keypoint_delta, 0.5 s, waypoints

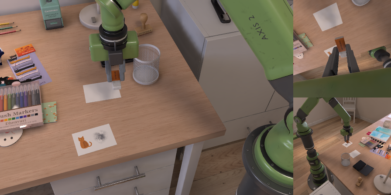R -58 629 616, 0 100 0, 99 0 16, 21. Camera 759, 3 75 66, 100 -3 0

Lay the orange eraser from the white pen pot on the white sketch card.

R450559411503501500494501499
